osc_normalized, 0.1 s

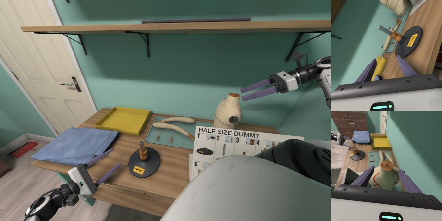R 191 -713 356, 78 23 -58, 28 -96 0, 90. L 549 -133 86, 16 -98 -15, -61 2 -79, 75. Base. Head -47 33. Camera 131 -65 594, 57 -61 -55, -73 -68 0

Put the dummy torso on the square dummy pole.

[0.054, 0.020, -0.039, 0.000, 0.000, 0.000, -0.41, 0.000, 0.000, 0.000, 0.000, 0.000, 0.000, -0.17, 0.000, 0.000, 0.000, 0.000, 0.000]
